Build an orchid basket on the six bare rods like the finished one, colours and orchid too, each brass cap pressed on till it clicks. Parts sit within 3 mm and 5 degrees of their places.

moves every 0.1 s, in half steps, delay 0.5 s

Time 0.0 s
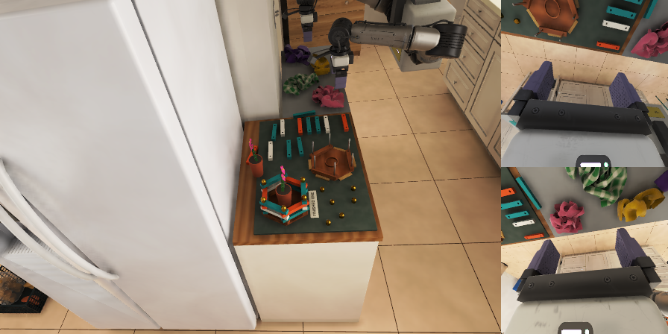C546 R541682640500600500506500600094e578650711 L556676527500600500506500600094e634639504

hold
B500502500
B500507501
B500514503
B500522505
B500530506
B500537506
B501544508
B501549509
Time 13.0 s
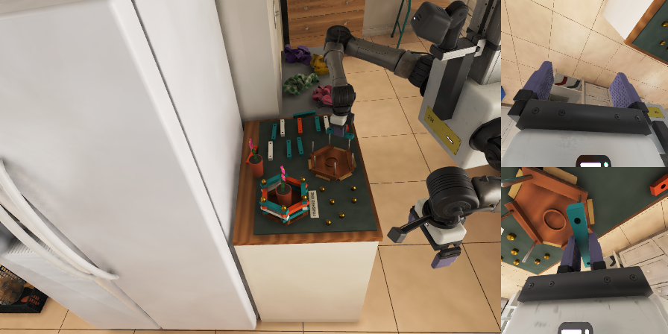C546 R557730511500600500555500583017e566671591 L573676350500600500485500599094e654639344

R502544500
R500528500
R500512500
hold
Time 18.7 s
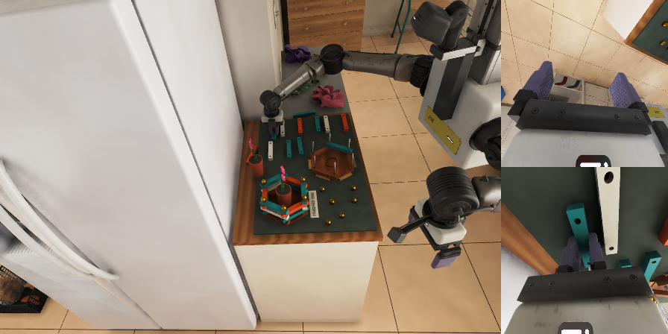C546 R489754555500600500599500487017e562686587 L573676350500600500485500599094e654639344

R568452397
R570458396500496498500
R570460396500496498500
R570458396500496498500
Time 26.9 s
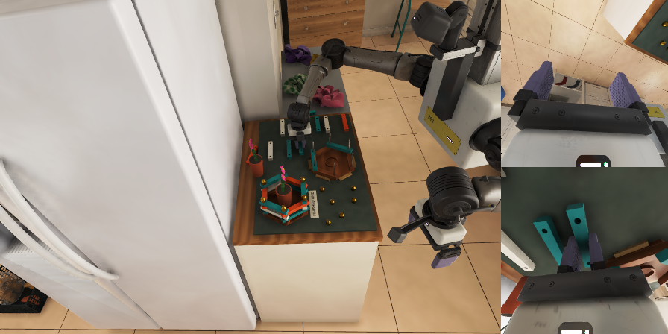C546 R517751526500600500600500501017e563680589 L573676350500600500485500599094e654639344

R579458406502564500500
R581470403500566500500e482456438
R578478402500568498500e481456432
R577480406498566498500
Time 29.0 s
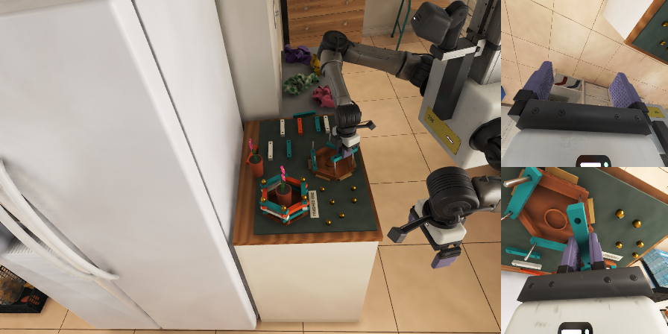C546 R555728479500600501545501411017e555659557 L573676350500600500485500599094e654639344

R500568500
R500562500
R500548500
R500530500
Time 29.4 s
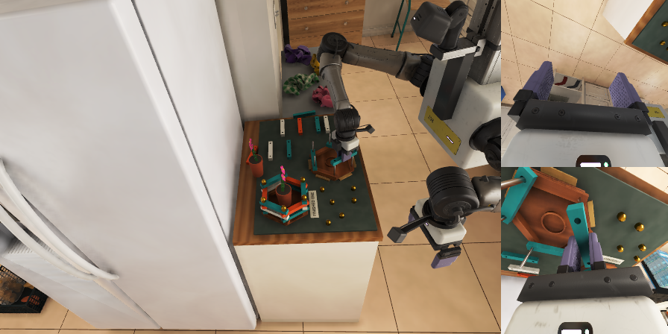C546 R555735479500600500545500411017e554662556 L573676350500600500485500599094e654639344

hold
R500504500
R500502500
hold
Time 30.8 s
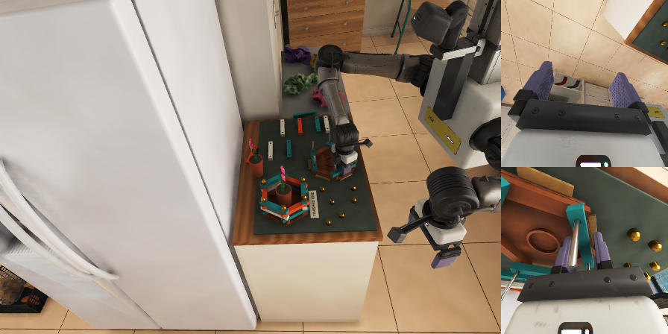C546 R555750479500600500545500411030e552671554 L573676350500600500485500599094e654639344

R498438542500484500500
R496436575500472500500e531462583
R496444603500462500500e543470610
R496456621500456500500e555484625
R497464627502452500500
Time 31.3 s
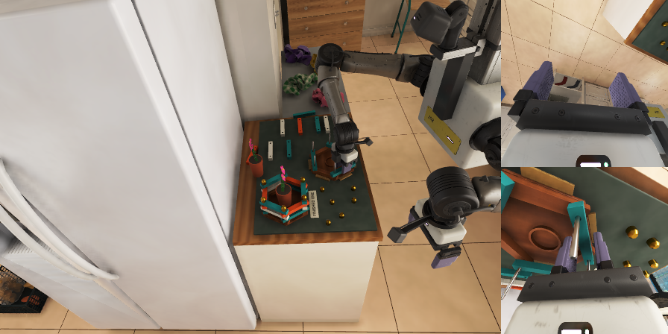C546 R555746480500600500545500411030e553668557 L573676350500600500485500599094e654639344

R495468627502452500500
R495470627500452498500
R495470627500452498500e588518612
R495470629502452500500e595522605
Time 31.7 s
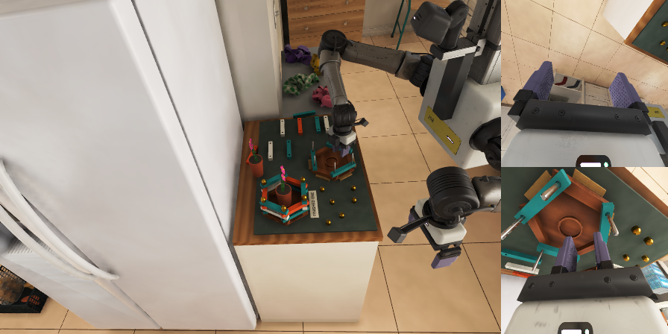C546 R554733497500600500564500423030e561662578 L573676350500600500485500599094e654639344

R495476627502452500500e596530593
R494488623502454500500e593542581
R495516609502458500500e579546562
R495546589502466500500
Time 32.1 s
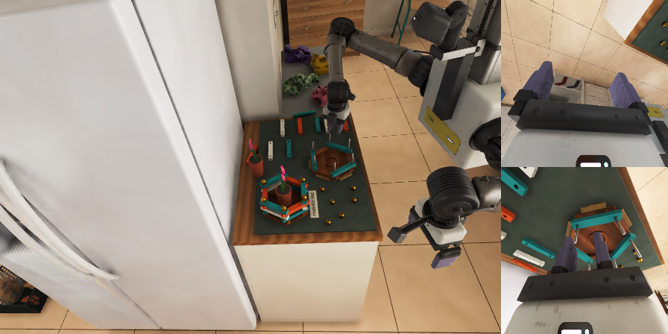C546 R553726523500600499586499449030e578665603 L573676350500600500485500599094e654639344

R498574559502478500500
R497586532500488500500
R499584512
R498572504
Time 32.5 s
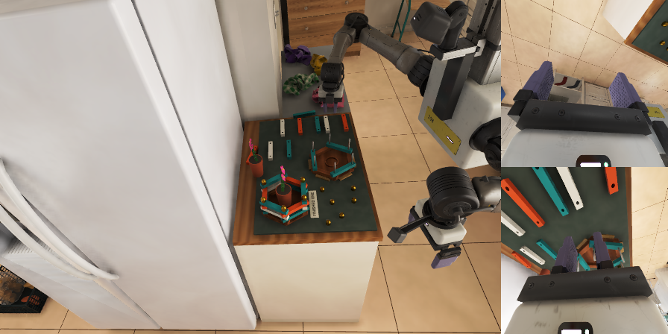C546 R552722548500600499598500480030e596673620 L573676350500600500485500599094e654639344

R500550500
R500532500
R500514500
hold
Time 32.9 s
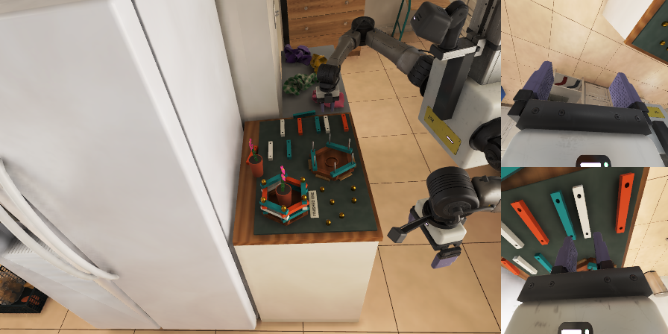C546 R552735559500600500600500494030e601679623 L573676350500600500485500599094e654639344

hold
R500508498
R500518498e494496497
R500530500
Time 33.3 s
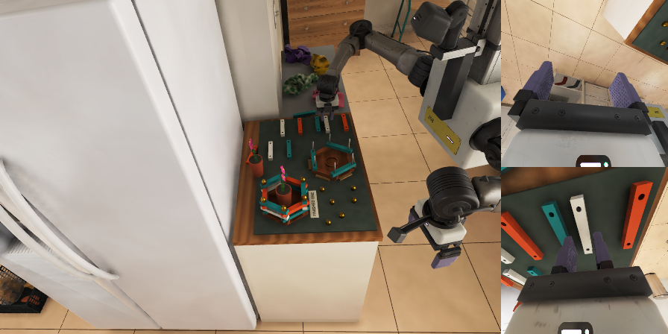C546 R552747559500600500600500495030e600682623 L573676350500600500485500599094e654639344

R498532500
R500530500
R500520500
R500510500
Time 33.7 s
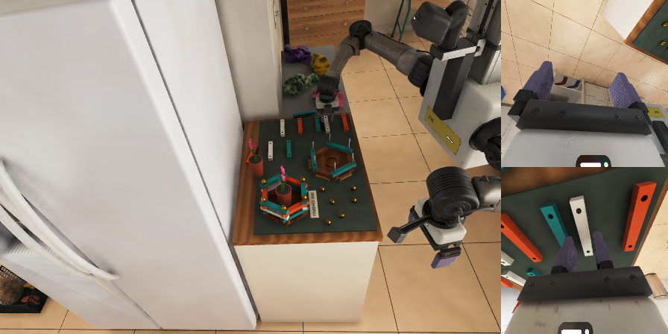C546 R552749559500600500600500495030e599682623 L573676350500600500485500599094e654639344

hold
hold
R500500500
R500500500500500500481
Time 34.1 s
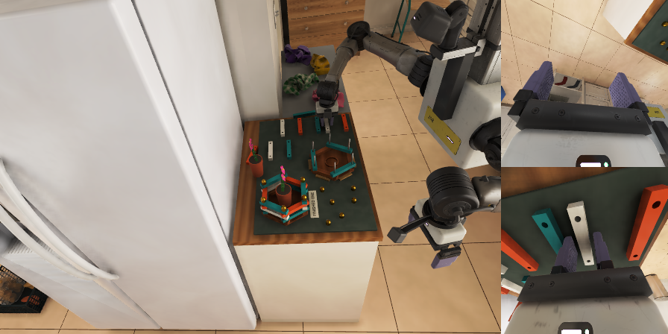C546 R552754559500600500600500494030e598683622 L573676350500600500485500599094e654639344

hold
hold
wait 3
R500498500
R500488500500500500493
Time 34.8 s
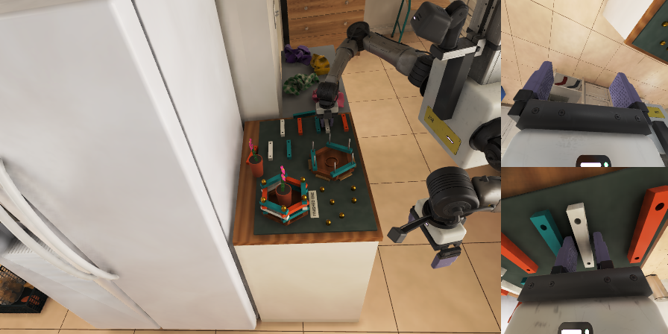C546 R552755559500600500600500494030e598683622 L573676350500600500485500599094e654639344

R500474498500500500504
R501450488
R505432471
R512428440e470466479
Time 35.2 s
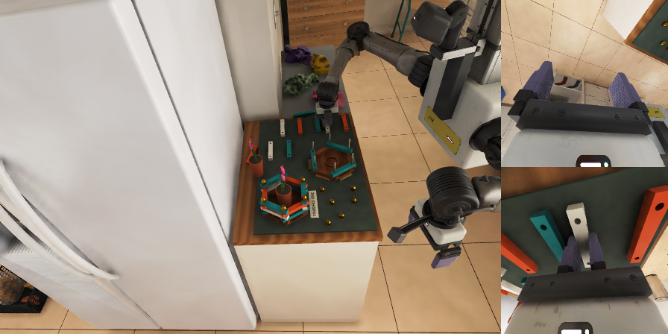C546 R552755559500600500600500494017e598683622 L573676350500600500485500599094e654639344

R517434412e444454459
R521442393e428448443
R523450387500500500500
R525456385
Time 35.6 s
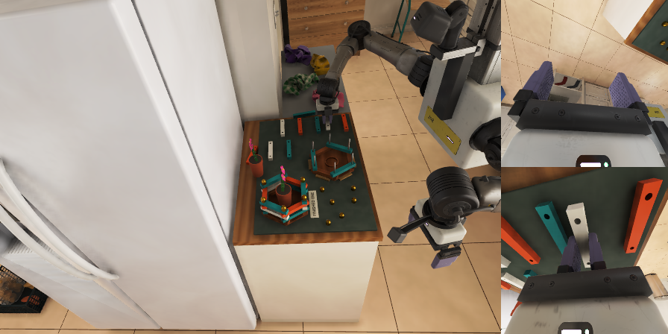C546 R552746557500600500600500494017e598681622 L573676350500600500485500599094e654639344

R524456383
R524458383e428452403
R523462387e437450398
R521470393e446456399
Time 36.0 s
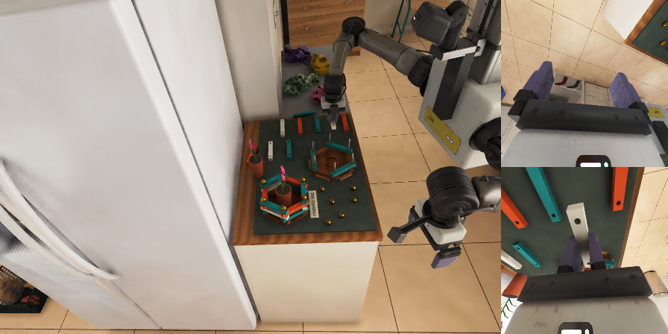C546 R556734536500600500600500494017e585671611 L573676350500600500485500599094e654639344

R520480401e454470404
R516502422e462490421
R513522446e472504441
R505528473e483508468
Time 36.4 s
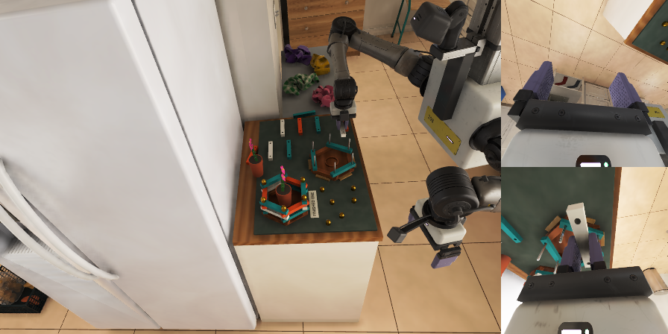C546 R561726515500600501600500494017e573664597 L573676350500600500485500599094e654639344

R501524490
R498516500
R500510502
hold
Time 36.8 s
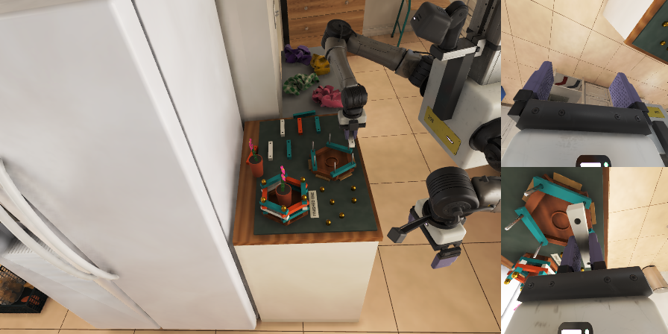C546 R565724496500600500600500494017e561657575 L573676350500600500485500599094e654639344

hold
hold
R500506500
R500514500
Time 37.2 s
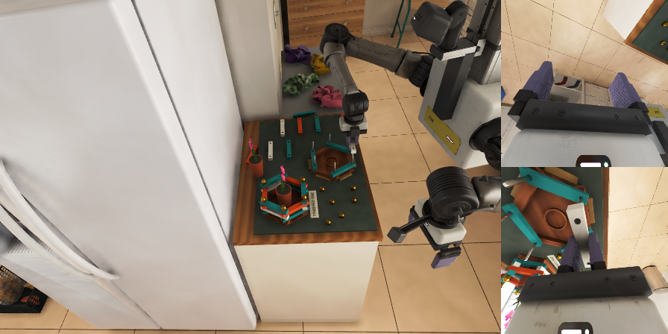C546 R565728495500600500600500494017e560659573 L573676350500600500485500599094e654639344

R500522500
R500528500
R500540500
R500550500
R500554500
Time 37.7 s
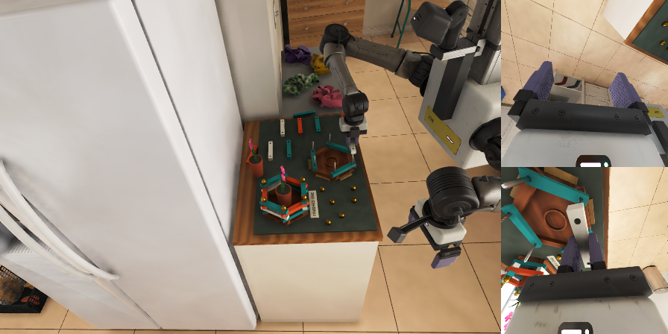C546 R565730495500600500600500494017e560660573 L573676350500600500485500599094e654639344

R500548500
R500534500
R500522500
R500510500
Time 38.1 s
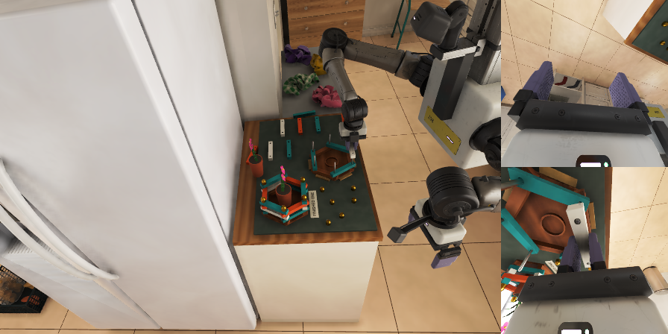C546 R565738495500600500600500494017e558665572 L573676350500600500485500599094e654639344

hold
hold
R500504500500500500516
hold
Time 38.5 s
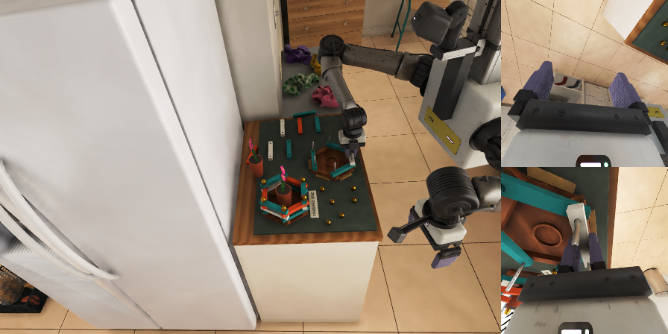C546 R565745495500600500600500494017e556670570 L573676350500600500485500599094e654639344

hold
hold
hold
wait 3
R500492500e502490500
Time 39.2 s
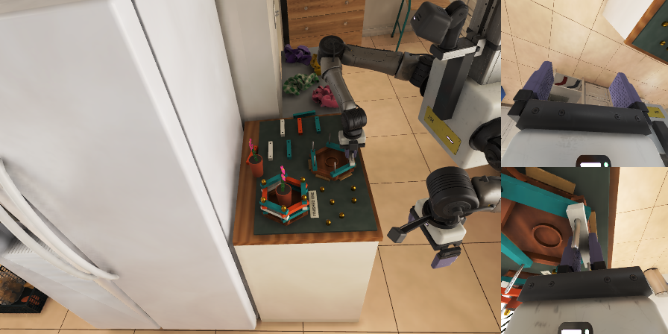C546 R565746495500600500600500494023e556670570 L573676350500600500485500599094e654639344

R500480500e504482504
R496458502e511468507
R491432509
R474418525
R451422551
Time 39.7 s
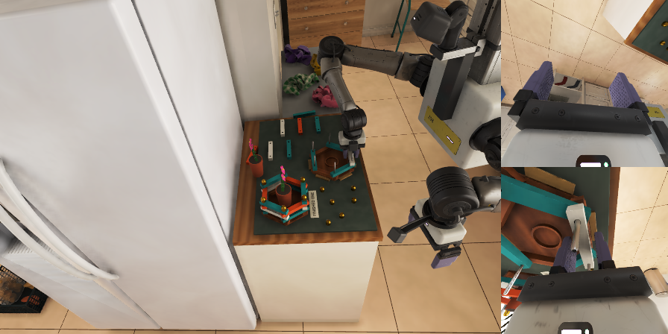C546 R565746495500600500600500494033e556670570 L573676350500600500485500599094e654639344

R429446574
R416478587
R413504589e535520567
R411516591e530526555
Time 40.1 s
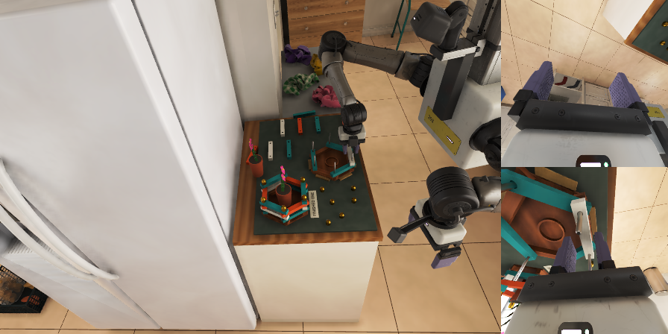C546 R564735496500600500600500495033e560662575 L573676350500600500485500599094e654639344

R409520594e527526548
R409522594e522526538
R409522592e517526530
R409522592e510522519
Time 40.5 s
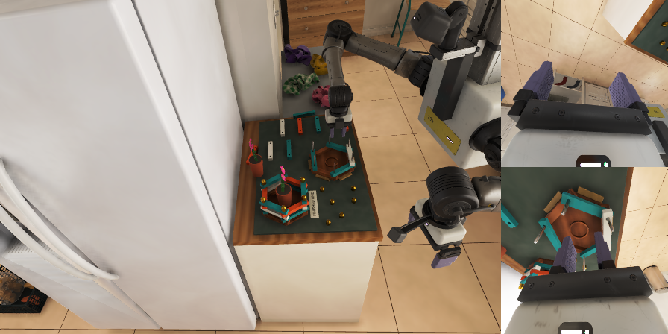C546 R549726511500600500600500494033e568663591 L573676350500600500485500599094e654639344

R409522592
R409524592
R414528587
R420534580
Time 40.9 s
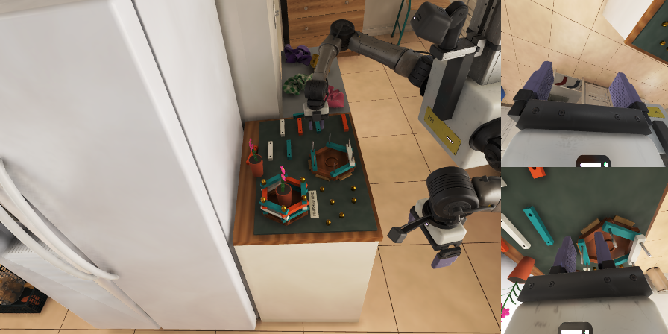C546 R531730530500600500600500494033e573669599 L573676350500600500485500599094e654639344

R434542565
R452550545
R474548523
R489538507
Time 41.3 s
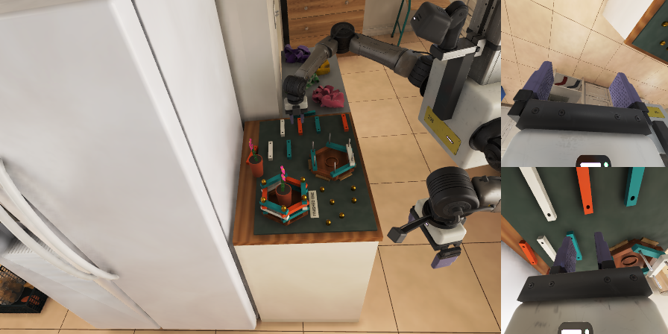C546 R512734549501600500600499494033e573674601 L573676350500600500485500599094e654639344

R496522500
R500510498
R500502498
hold
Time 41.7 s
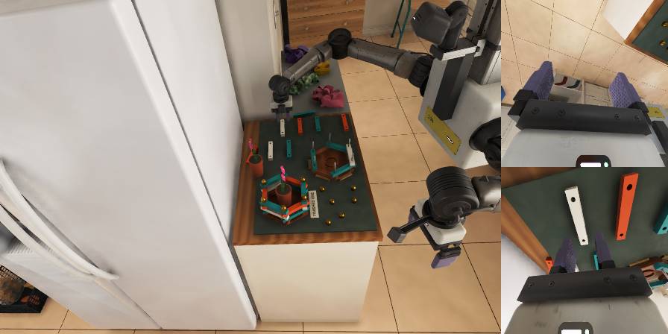C546 R500743562501600500600499494033e570679598 L573676350500600500485500599094e654639344

hold
R500508500e498494496
R500518498e498500496
R502530498
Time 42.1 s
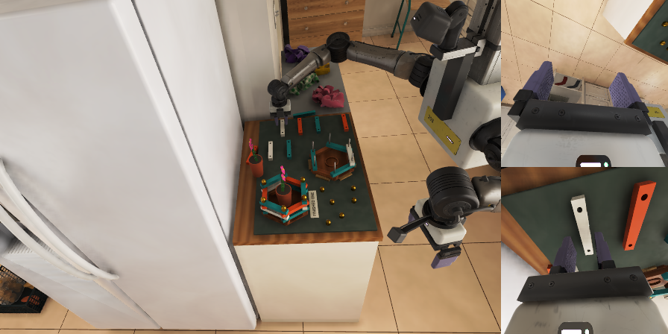C546 R499747562500600500600500494033e570680598 L573676350500600500485500599094e654639344

R502536498
R502530500
R500520500
hold
R500504500
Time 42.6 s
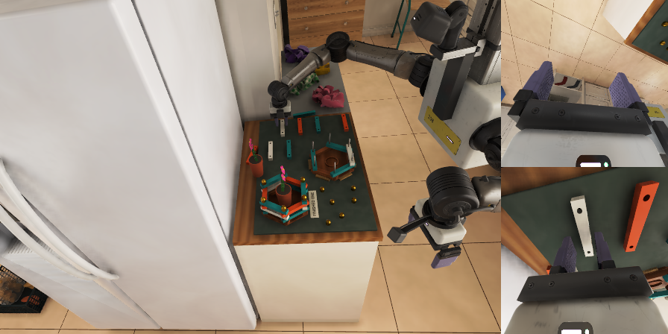C546 R499750562500600500600500494033e569681597 L573676350500600500485500599094e654639344

hold
hold
R500500500500500500478
hold
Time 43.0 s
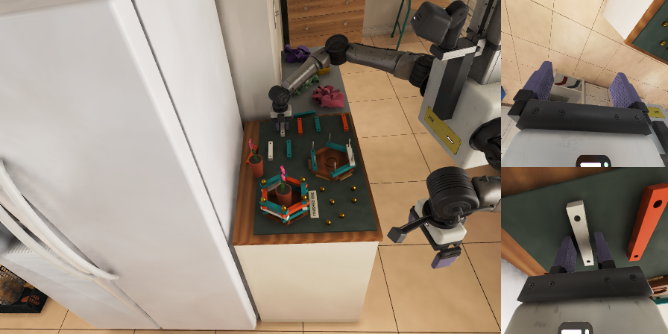C546 R499755562500600500600500494033e569683597 L573676350500600500485500599094e654639344

hold
hold
hold
hold
R500494500500500500493
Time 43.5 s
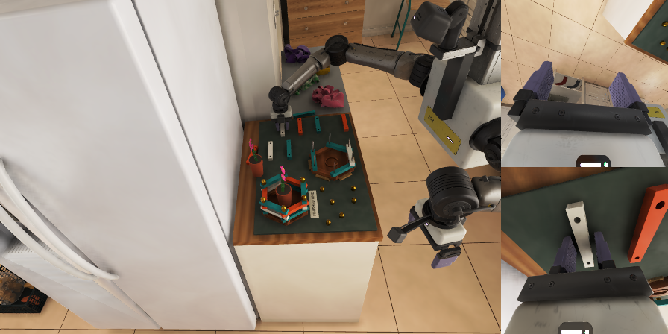C546 R499755562500600500600500494027e569683597 L573676350500600500485500599094e654639344

R500482500500500500504
R504462496500502500500
R511440485500508500500
R525428465500520500500
R545428443500536500500
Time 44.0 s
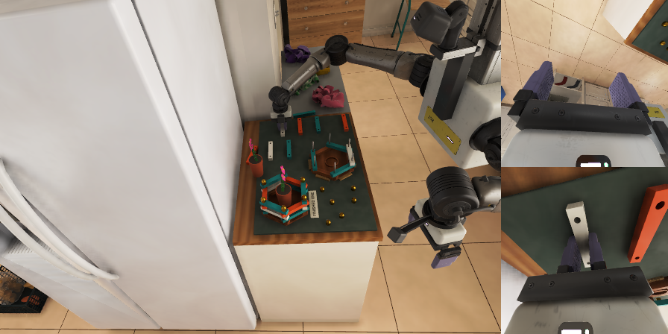C546 R499755562500600500600500494017e569683597 L573676350500600500485500599094e654639344

R561436424500546498500e510456503
R570446413500552498500e506456495
R571452406500556498500
R573454406500558500500
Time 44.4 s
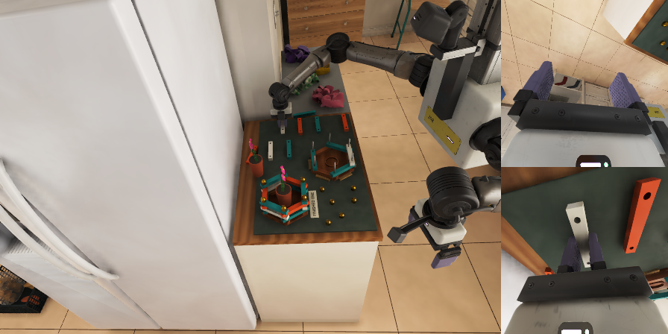C546 R501746560500600500600500490017e570678599 L573676350500600500485500599094e654639344

R573456406500556500500
R573458406500554498500
R567466411498552498500e486460463
R560476422498548500500
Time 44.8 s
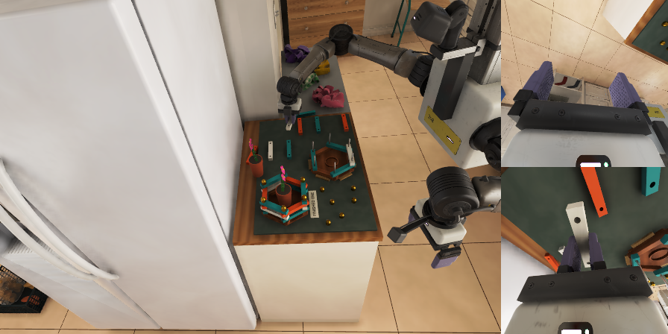C546 R513733544500600500591501458017e572670598 L573676350500600500485500599094e654639344

R550494437500540500500
R537514452500528498500
R523526470500518498500
R511528487
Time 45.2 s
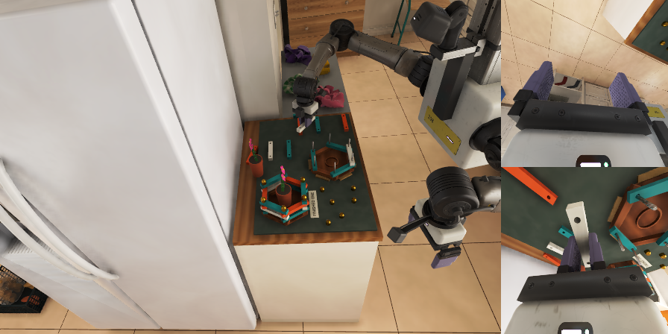C546 R528724525500600501568501426017e570662592 L573676350500600500485500599094e654639344

R502520498
R498512500
hold
R500502500
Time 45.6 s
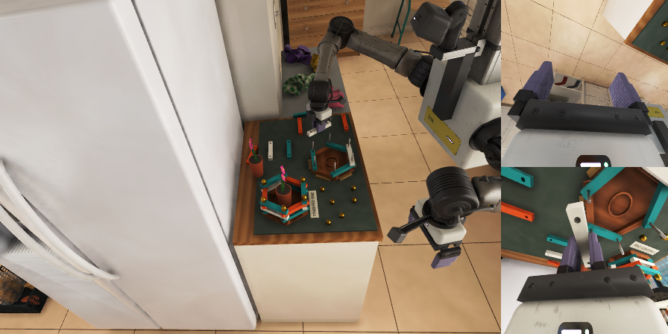C546 R538724513500600500547500412017e566660586 L573676350500600500485500599094e654639344

hold
hold
R500508500
R500514500
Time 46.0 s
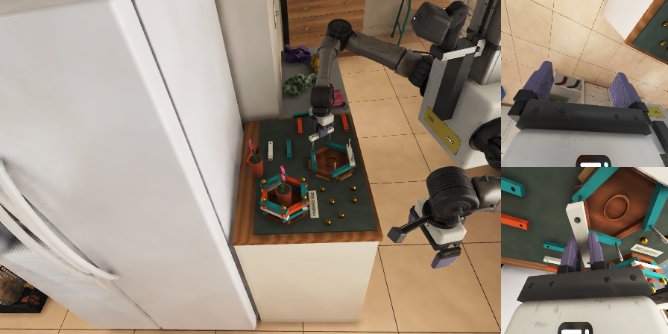C546 R538728512500600500545500411017e566661586 L573676350500600500485500599094e654639344

R500522500
R500526500
R500538500
R500550500
R500556500e492518497
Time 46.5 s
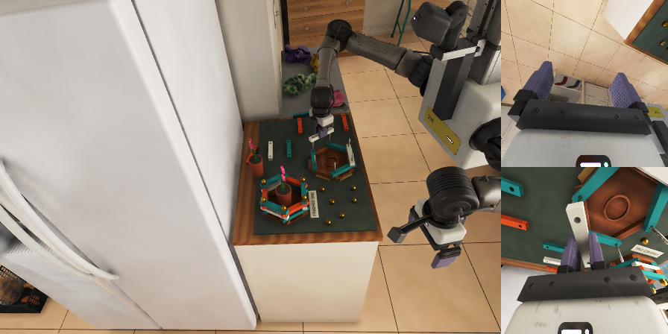C546 R538729512500600500545500411017e566661586 L573676350500600500485500599094e654639344

R500550500
R500536500
R500522500
hold
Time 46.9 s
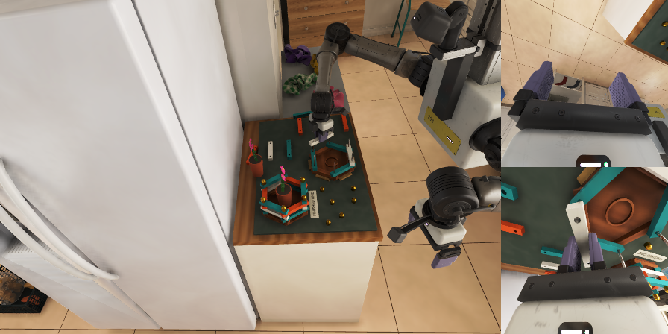C546 R538737512500600500545500411017e564666585 L573676350500600500485500599094e654639344

hold
R500502500500500500516
hold
hold
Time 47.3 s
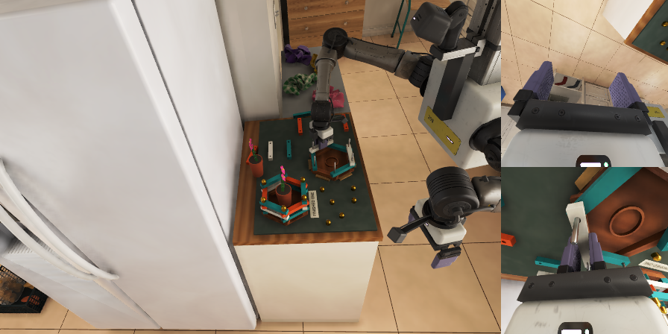C546 R538745512500600500545500411017e562669584 L573676350500600500485500599094e654639344

hold
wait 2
R500498500
R500488500
R500472502498502500500
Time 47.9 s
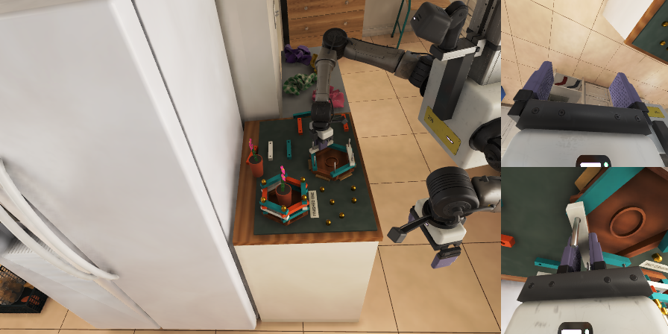C546 R538745512500600500545500411021e562669584 L573676350500600500485500599094e654639344

R494444503498508500500
R484426504500516500500
R464426506502536500500
R449442511500554500500e505470493
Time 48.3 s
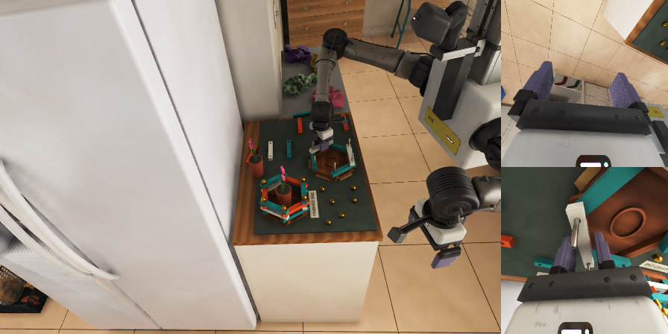C546 R538745512500600500545500411033e562669584 L573676350500600500485500599094e654639344

R441466514500566500500
R437484514500568500500
R437500512500568500500
R437508514500568500500
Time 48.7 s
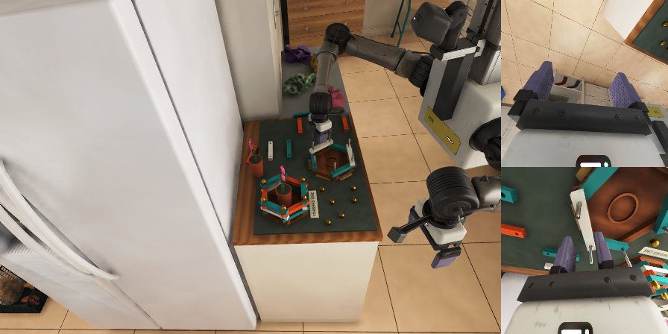C546 R535732513500600500533500406033e565663585 L573676350500600500485500599094e654639344

R437514514500568500500
R437516514500568500500e485504473
R437516514500568502500
R437516514500568502500
